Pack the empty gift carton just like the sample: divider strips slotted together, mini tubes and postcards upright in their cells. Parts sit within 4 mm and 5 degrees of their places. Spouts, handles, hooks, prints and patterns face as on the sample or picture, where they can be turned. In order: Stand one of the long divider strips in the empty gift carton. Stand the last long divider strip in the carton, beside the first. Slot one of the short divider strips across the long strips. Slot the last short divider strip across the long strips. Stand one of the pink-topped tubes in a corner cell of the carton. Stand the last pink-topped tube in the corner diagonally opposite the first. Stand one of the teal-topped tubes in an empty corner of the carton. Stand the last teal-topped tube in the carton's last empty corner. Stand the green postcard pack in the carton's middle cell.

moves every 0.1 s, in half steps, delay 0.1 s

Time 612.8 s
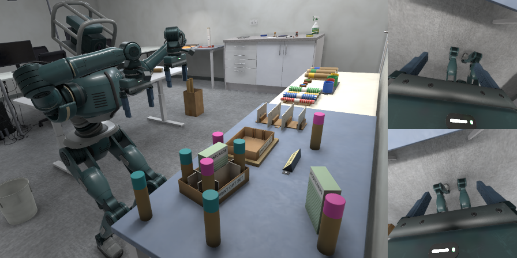C524 R443574466500600500443500418110e381531425 L475568535499600500444499417110e474525610

hold
R500494500 L500494500
R500482500e500482500 L500482500e500482500
R500464500e500464500 L500464500e500464500
R500450500e500452500 L500450500e500452500
R500446500e500452503 L500446500e498452499
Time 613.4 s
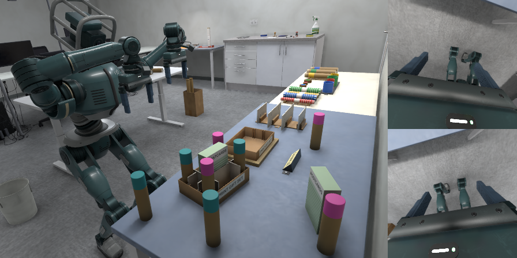C524 R443569466500600500443500418110e381527425 L475563535499600500444499417110e474521610

R500452500e499454502 L500452500e498456499
R500460500e500460500 L500460500e500460500
R500466500e501462498 L500466500e502462501
R500474500e500466497 L500474500e502464501
hold
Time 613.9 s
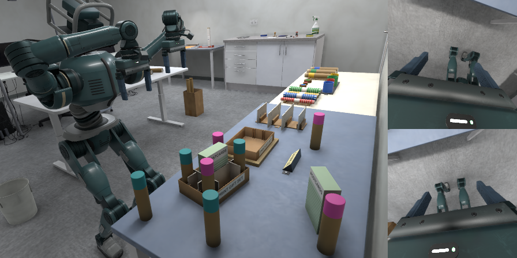C524 R443557466500600500443500418110e381516426 L475551535499600499444499417110e474510610

hold
hold
hold
hold
B501500500
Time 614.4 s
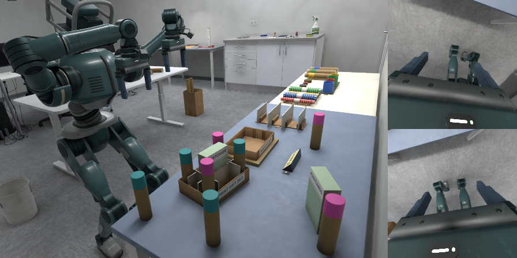C524 R443557466500600500443500418110e381514425 L475551535499600500444499417110e474507610

B507502500
B516505500
B526509499
B536512499
B544514499
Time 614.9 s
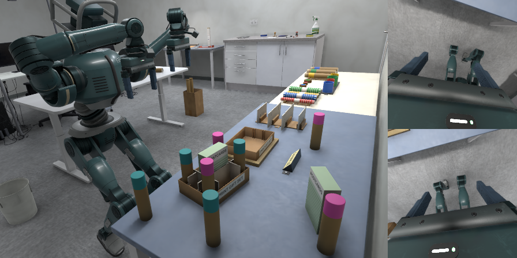C524 R450556464501600500443500418110e387514424 L483551533499600499444499417110e480507608

B551516499
B557518498
B562520498
B565521498
B567522498
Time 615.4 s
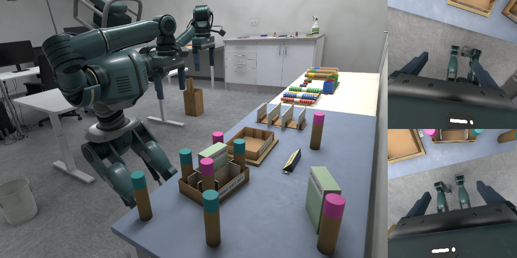C524 R479556455500600500443500418110e413514416 L512551524499600500444499417110e507507599

B568522498
B567522498
B564521498
B561519498
B556518499
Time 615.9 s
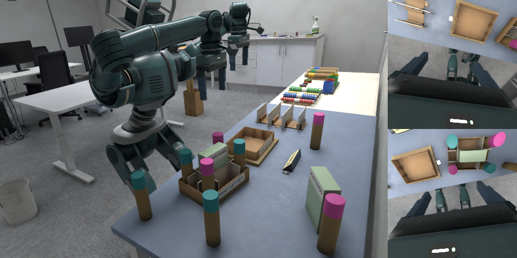C524 R514556444500600500442500418110e448514405 L547551513499600500443499418110e543507588

B549516499
B541514499
B533510499
B524507499
B514504500
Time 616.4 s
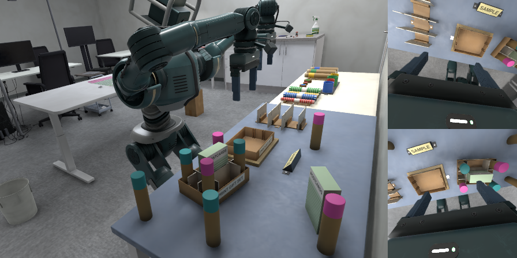C524 R536557437500600500442500419110e472514397 L570551505499600500443499418110e568507580

hold
hold
hold
hold
hold
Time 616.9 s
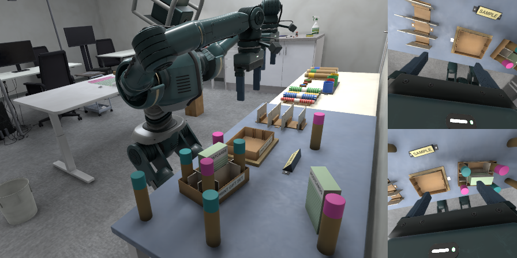C524 R538556436500600500442500419110e475514396 L572551505499600500443499418110e571507579

R502504489498502499460 L508508507500508500460
R507508474497504497460 L515518513500518500460
R514518448497510495460 L526530522500528500460
R521524425495514493462 L533538529500534500460
R524530409494516492500 L538542533500538500460
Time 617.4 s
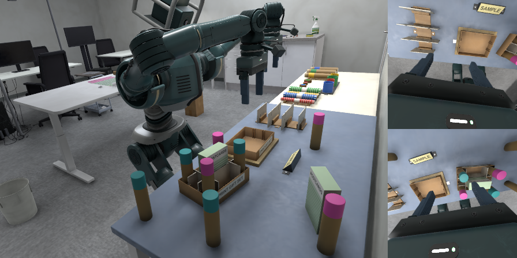C524 R540559428503600498438500422084e474515395 L576555508499600500431499427082e572511582

R528532402492516491500 L539542531500540500460
R526532401491516492500 L539542531500540500460
R526534401491518492500e488516489 L538542533501540498464
R526532401491518492500 L538542533501540498500
R526532401491516492500 L536542532500540500500e495528527
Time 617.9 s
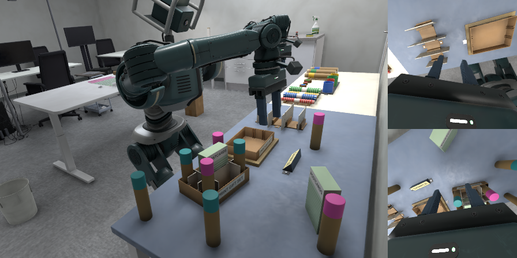C524 R547567403509599490427500432060e470521390 L585566517499600500410499456037e574522589

R527532399491516492500 L540546533500540500500e493528526
R527532399491516492500 L543550535500540500500e493532526
R529534403492514493500 L546554538500538500500e493534526
R532534403492514493500 L548556539498540499500
R536536404490516494500 L544556538498540499500
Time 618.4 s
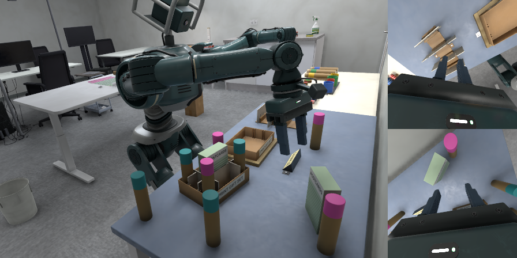C524 R554576376513597482418500443060e471527389 L596580527499600500400499490024e572530596

R541536405490518494500 L539554534500540500500
R544534416488518492500 L536550529501540498500
R545532428488518492500 L531550525501540498500
R539524449491512495500 L526546522500540500500
R528514471494508498500 L523544520498540499500
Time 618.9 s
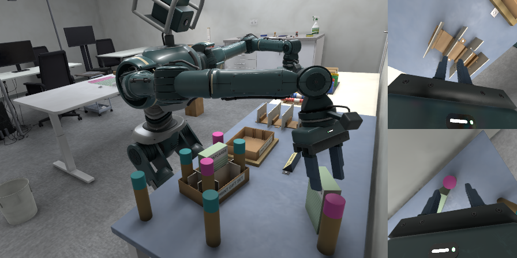C524 R564584354515595471410500457060e483534393 L606594535499600500403499526024e570537601

R515506489 L517540515498540499500
L512538511500538500500
L509530505500530500500
L506524502500522500500
L502514501
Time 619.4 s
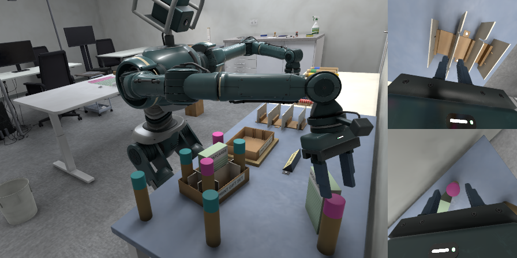C524 R567586352514594469409500459060e489536396 L609603538499600500417499555024e570540602

L500506500500504500500
L500502500
hold
hold
L500510506
L501524511500498497500
